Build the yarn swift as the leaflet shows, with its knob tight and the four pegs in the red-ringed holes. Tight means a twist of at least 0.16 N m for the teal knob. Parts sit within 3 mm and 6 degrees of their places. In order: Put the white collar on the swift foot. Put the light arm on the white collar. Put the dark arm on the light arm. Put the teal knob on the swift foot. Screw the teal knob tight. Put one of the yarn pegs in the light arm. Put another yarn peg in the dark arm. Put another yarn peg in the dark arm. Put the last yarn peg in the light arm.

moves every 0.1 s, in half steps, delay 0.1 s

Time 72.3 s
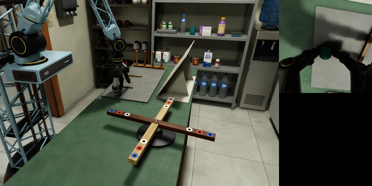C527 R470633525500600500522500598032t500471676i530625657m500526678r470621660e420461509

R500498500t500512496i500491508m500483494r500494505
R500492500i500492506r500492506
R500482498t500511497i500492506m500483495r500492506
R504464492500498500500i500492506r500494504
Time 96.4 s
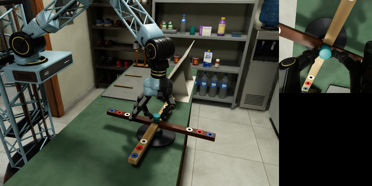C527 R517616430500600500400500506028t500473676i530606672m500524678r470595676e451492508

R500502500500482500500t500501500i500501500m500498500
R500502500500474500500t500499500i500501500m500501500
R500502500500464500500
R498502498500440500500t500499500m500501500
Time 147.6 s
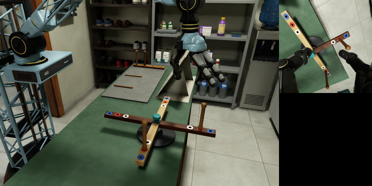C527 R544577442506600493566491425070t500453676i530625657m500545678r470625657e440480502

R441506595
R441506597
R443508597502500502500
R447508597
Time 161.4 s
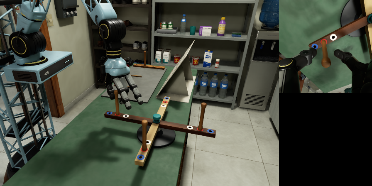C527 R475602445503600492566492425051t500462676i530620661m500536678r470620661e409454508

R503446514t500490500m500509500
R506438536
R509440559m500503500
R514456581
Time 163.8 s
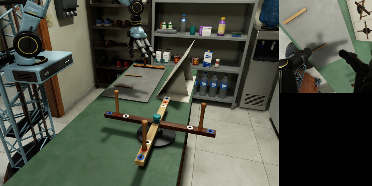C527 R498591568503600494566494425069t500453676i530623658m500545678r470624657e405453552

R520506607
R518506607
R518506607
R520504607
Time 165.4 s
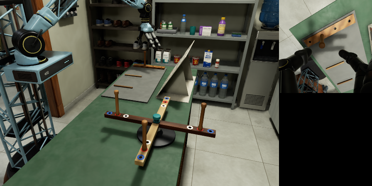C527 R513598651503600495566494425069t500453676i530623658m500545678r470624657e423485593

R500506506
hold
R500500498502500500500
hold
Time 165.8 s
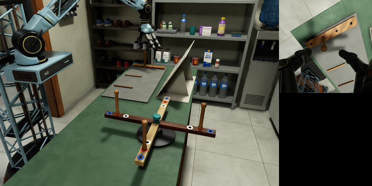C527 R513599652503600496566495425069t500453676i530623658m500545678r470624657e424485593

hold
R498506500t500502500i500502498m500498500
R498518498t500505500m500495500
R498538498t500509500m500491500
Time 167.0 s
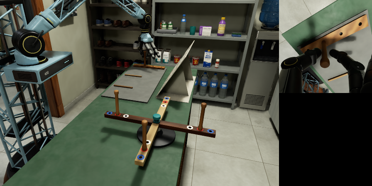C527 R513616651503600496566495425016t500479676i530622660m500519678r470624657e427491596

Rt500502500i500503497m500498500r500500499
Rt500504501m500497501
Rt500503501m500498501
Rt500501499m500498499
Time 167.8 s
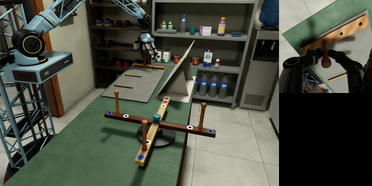C527 R513616651503600496566495425008t500483675i530614666m500514677r470616664e427491596

R500460494i500496503m500481492r500494505
R499446486i500499500r500495504
R496442462i500501499r500496502
R491446435i500501499
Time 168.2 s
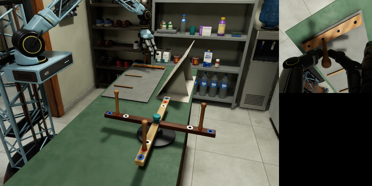C527 R512606648503600496566495425008t500483675i530605672m500514677r470609670e424485592

R489462413r500499500
R487476401
R488488393
R486492389
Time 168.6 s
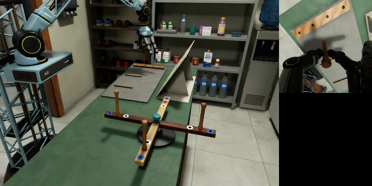C527 R509600624504600497566495425008t500483675i530603673m500514677r470602674e420473581

R486494389
R486494391
R486492391
R486492389
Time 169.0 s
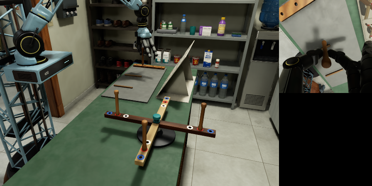C527 R506599601504600497566495425008t500483675i530603673m500514677r470602674e416464569

R488494389
R488494391
R488494391
R488492391
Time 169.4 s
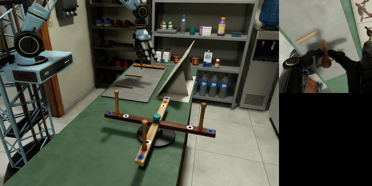C527 R504598580504600496566495425008t500483675i530603673m500514677r470602674e412458558

R490494389
R494494390
R498494390
R498494390
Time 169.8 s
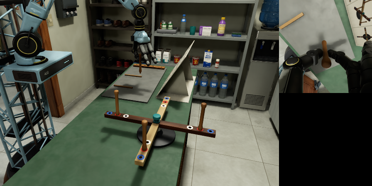C527 R502596556503600496566495425008t500483675i530603673m500514677r470602674e410455548

R502494390498500502500
R506492390
R510494392
R514494393
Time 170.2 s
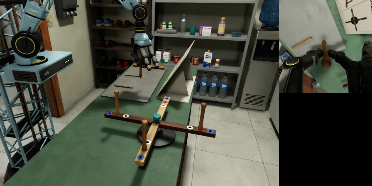C527 R503595533503600496566495425008t500483675i530603673m500514677r470602674e411454539

R520494393
R526494393
R536494396
R543494398
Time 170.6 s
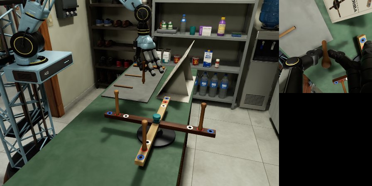C527 R509594507502600495566495425008t500483675i530603673m500514677r470602674e415456530

R551496403
R557496407
R561496409
R563498411
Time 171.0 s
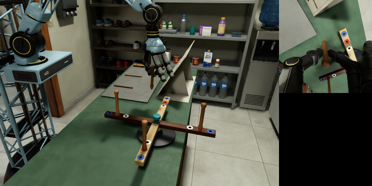C527 R522593487502600495566495425008t500483675i530603673m500514677r470602674e425463522

R558504419
R550512431
R535516452
R522518471
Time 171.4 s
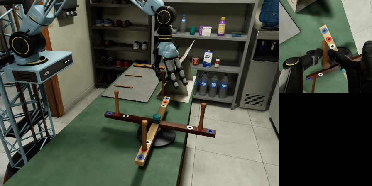C527 R531595474502600495566495425008t500483675i530603673m500514677r470602674e434471514

R509512486
R502506494
R500502498
hold
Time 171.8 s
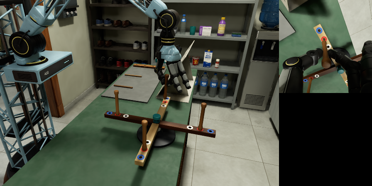C527 R531597472502600495566495425008t500483675i530603673m500514677r470602674e435473513

hold
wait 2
R500502502
R502506502
R502508502
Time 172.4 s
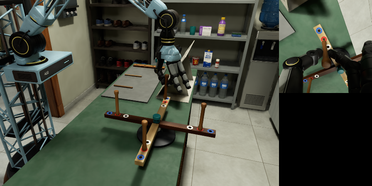C527 R532597473502600495566494425008t500483675i530603673m500514677r470602674e435473513

R502508502
R502506502
R502506502
R502506502498500500500
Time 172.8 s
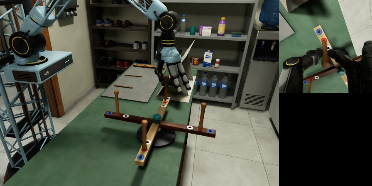C527 R532599473502600495566495425008t500483675i530603673m500514677r470602674e436474513

R500508502
R500508500
R500510498
R500508500
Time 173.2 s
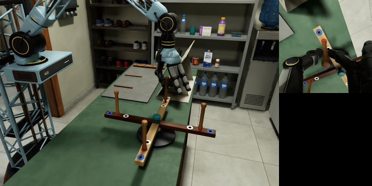C527 R532600473502600494566494425008t500483675i530603673m500514677r470602674e437474514

R498508502
R498508500
R498510500
hold
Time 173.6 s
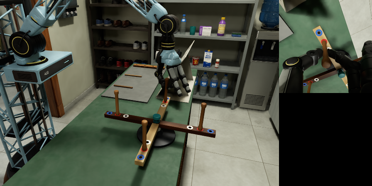C527 R532602473502600494566494425008t500483675i530603673m500514677r470602674e438475514

hold
hold
hold
R498502500t500509497i500504498m500487495r500505497
R498504500t500503499i500501499m500495499r500502499
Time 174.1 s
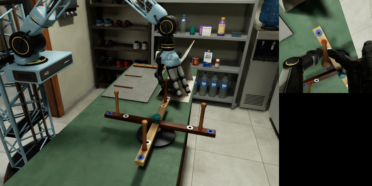C527 R532603473502600494566494425008t500483675i530603673m500514677r470602674e438475514

R500504500t500499500i500499500m500500499r500500501
Rm500500499
Rt500499500i500500501m500500499
Ri500501500m500501500r500499500
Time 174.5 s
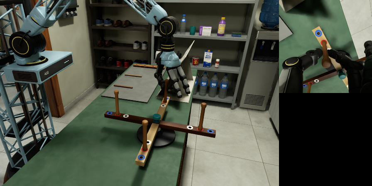C527 R532604473502600494566494425012t500481675i530603673m500516677r470602674e438475514

Rt500497500i500505498m500504500r500504498
R500494500t500492500i500509494m500509501r500511493
R500486500t500489500i500509494m500511501r500515490
R500468500t500487501i500514490m500512501
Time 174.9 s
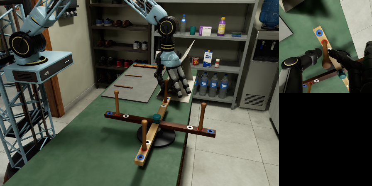C527 R532603473502600494566494425023t500476675i530608670m500522677r470608670e437475514

R500452500t500487500m500512500r500509493
R500432500t500487500i500506495m500512500r500507494
R500418500t500488500i500507494m500512500r500507494
R500416500t500489500m500511500r500506495
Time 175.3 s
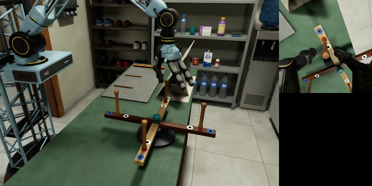C527 R532589473503600494566494425056t500460676i530620661m500538678r470621660e432470515

R500422500m500507500
R502438500
R500456500
R500476500
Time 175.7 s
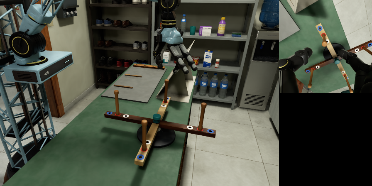C527 R532576473503600494566494425069t500453676i530624657m500545678r470624657e428466515

R500488500
R500496500
hold
hold
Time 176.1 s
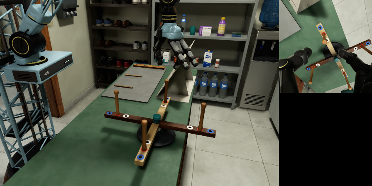C527 R532574473503600494566494425069t500453676i530624657m500545678r470624658e428466516

hold
hold
hold
hold
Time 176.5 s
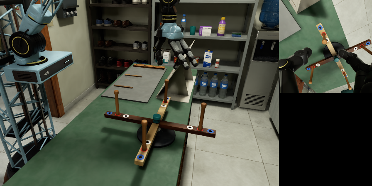C527 R532574473502600494566494425069t500453676i530624657m500545678r470624658e428466516

hold
hold
hold
hold
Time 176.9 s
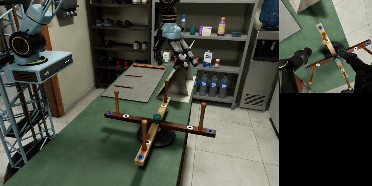C527 R532574473502600494566494425069t500453676i530624657m500545678r470624658e428466515

done
